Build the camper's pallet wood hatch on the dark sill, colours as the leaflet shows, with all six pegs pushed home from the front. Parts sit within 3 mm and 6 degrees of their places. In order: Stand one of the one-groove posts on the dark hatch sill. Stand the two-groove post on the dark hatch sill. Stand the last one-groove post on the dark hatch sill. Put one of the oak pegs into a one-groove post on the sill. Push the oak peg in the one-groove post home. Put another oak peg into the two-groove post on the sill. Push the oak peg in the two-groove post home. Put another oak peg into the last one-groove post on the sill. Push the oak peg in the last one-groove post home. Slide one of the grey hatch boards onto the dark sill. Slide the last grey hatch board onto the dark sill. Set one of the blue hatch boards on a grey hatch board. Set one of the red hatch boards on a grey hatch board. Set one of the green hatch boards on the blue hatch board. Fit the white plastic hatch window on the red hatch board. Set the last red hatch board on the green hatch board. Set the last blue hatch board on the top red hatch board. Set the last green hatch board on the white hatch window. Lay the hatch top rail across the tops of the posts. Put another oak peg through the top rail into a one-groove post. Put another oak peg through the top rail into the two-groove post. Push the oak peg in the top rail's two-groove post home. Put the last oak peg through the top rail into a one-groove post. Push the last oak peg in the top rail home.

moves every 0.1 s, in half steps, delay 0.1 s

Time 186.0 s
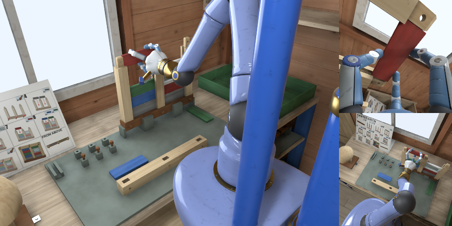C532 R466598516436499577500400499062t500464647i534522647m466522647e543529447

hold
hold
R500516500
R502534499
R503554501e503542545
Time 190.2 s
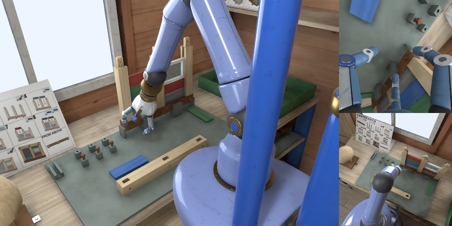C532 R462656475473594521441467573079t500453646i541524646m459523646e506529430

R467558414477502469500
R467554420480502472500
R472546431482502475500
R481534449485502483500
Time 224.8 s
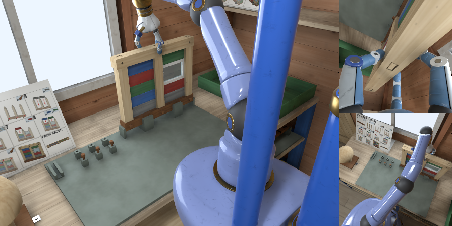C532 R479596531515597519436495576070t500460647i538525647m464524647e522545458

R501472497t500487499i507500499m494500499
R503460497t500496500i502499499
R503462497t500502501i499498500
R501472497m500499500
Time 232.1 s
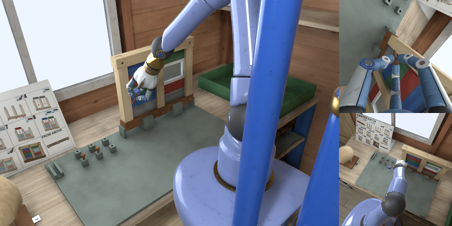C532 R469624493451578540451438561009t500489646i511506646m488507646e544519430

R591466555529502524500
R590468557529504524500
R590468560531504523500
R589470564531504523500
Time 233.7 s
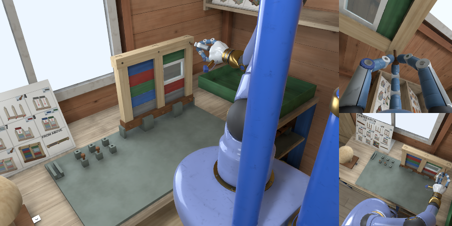C532 R527599542437498577502400499009t500489646i510507646m488506646e572535445

hold
hold
R494502501
R490502502
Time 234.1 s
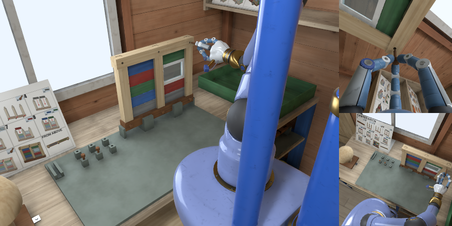C532 R526599542437498577502400498009t500489646i510507646m488506646e572535445

R488502508
R490500511
R489500514
R487502515
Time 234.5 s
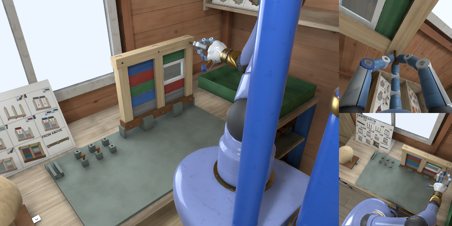C532 R524599544437498577502400498009t500489646i510507646m488506646e571536447

R483502517
R482500519
R482500519
R484500518m516492490
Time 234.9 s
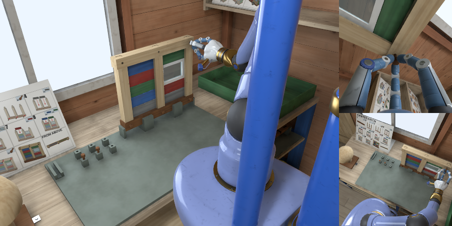C532 R521599548437498577502400498009t500489646i510507646m488506646e570538449

R490500511
hold
hold
hold
Rt500506497i492495496m508496496
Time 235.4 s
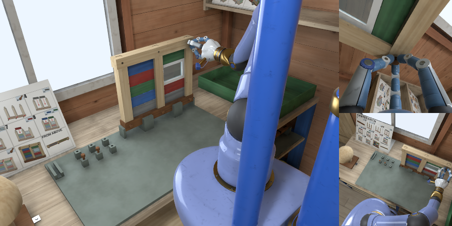C532 R519599549437498577502400498009t500488646i510507646m488507646e569538450

R498500501t500499500i499500500m501500500
Ri501500500m499500500
R499500503t500499500i501501500m499501500
Rt500498499i502501499m499501499
Rt500497499i502501499m498501499
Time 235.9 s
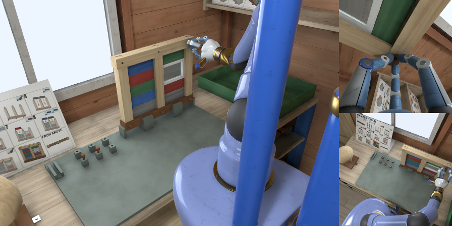C532 R519599550437498577502400498013t500487647i512507647m486508646e569538450

R505500491t500494500i505503500m495503500
R512500483
R517498479i503502501m498501501
R516496482
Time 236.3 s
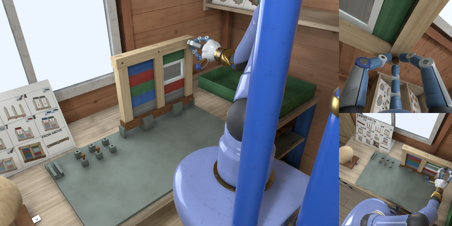C532 R521599548437498578502400498023t500481647i516510646m482510646e570537449

R510488489
R505480497
R500474500
R499476503
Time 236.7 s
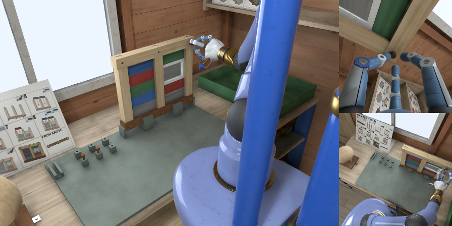C532 R523596546437498577502400498024t500480647i517510647m482510647e569534446

R496484506
R492494510
R490498511
R490500511
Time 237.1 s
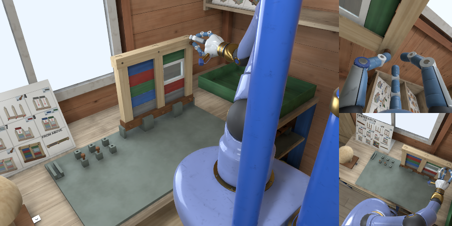C532 R521594547437498577502400499024t500480647i517510647m483510647e568534446

hold
hold
hold
B499500500
B491500500
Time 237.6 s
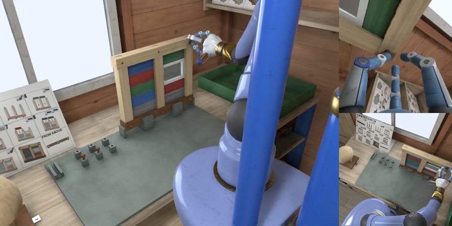C532 R520594548437498577502400498024t500481647i517510647m483510647e568534446

R500498500 B476501500
B464501500
B463501500
B472501501
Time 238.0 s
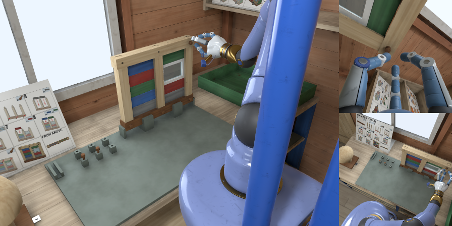C532 R529593538437497577502400498024t500481647i517510647m483510647e576534436

R495504504500500500500
hold
R497502503
hold
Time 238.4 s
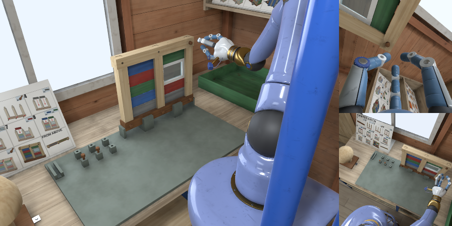C532 R529594536437498577502400498024t500480647i517510647m483510647e578535434

hold
hold
R497502499i501500500
R490506492497500497500t500499500
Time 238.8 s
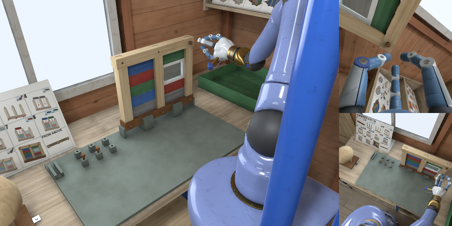C532 R530594536437497577502400498024t500480647i517510647m483510647e578535434

R476514482490498493500
R458526471486498489500
R442534461480498485500
R429542451476496480500
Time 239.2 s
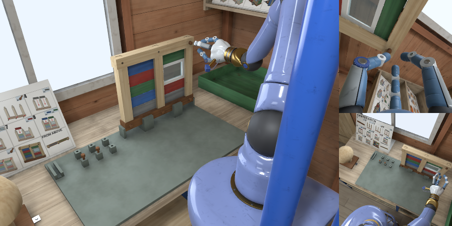C532 R523598531436507577497400506025t500480647i518510647m482510647e573531432

R422548446472496478500
R418550443469496477500
R417550444468496478500
R417550444469496477500
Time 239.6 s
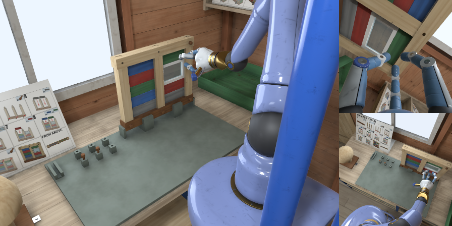C532 R507609520437531571481405525025t500480647i518510647m482510647e563525427

R417552446469496477500
R417552446468496478500
R417550446468498478500
R416550447468498478500
